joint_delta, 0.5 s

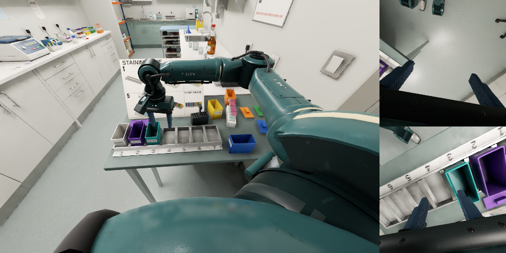R joints 92 40 -91 99 -88 90 -79, 471 -165 113, 0 0 -100, 67 74 0, 57. L joints -24 129 48 119 129 -86 52, 345 233 282, 0 0 -100, 0 100 0, 110. Torso joints 446. Base. Head -34 45. Camera 96 -46 467, 59 -40 -70, -57 -82 0

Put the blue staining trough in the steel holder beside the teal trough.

R520665486660510499708500 L500501501499501499500500
